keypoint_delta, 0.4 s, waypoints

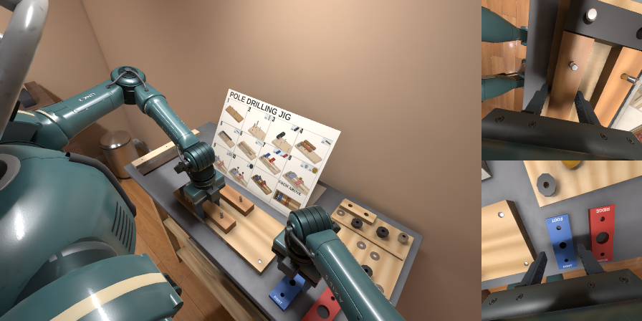R 112 564 229, 0 100 0, 70 0 -71, 59. L -111 575 434, 0 100 0, 69 0 72, 50. Base. Camera 618, -2 66 75, 100 2 0

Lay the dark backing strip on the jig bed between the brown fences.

R500500500 L495437515498501500500501499 B500500500
